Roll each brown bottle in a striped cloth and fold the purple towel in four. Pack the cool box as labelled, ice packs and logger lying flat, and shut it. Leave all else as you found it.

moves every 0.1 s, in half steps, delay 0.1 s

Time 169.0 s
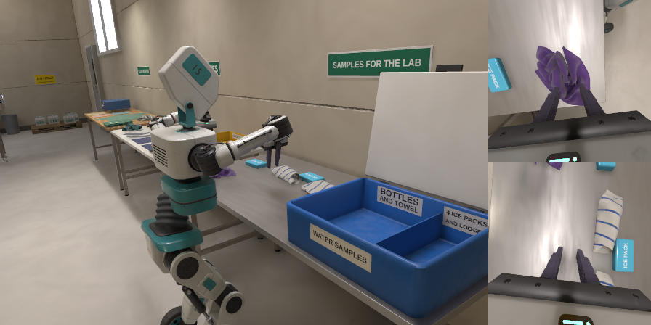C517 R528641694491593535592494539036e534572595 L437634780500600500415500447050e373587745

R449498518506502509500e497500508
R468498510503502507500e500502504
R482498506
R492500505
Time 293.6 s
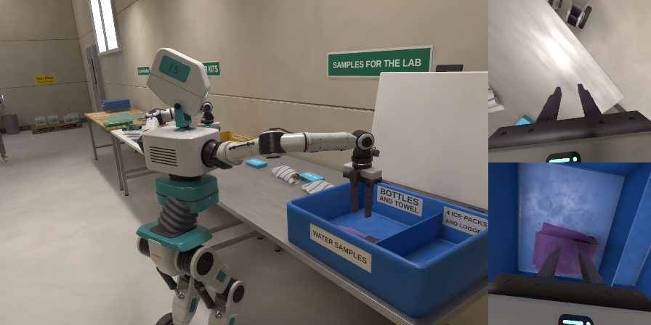C517 R597641537502600500553499415046e522572528 L445633753500600500400500505042e372575736

R493482558
R495488543
R497494529
R498496514
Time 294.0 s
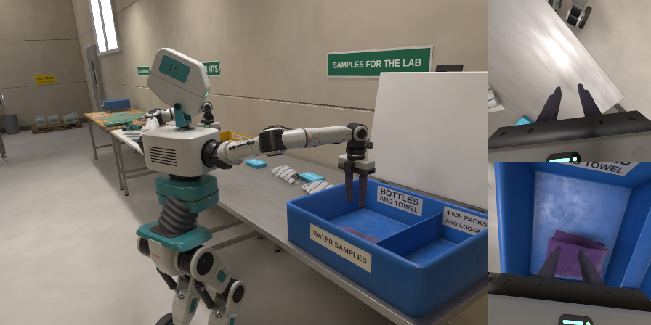C517 R596638548502600500553499415046e522570529 L445633753500600500400500505042e372575736

R499498506
hold
hold
hold
R500490512500508502534
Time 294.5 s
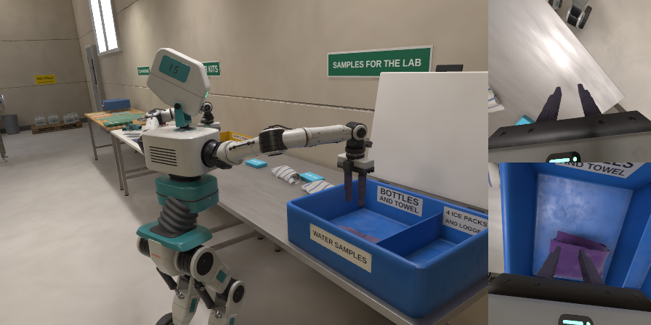C517 R596637550502600501553500415046e522570529 L445633753500600500400500505042e372575736

R500478528502516502500
R501466544505526503500
R501458555505532503500e521506515
R500458561505536503500
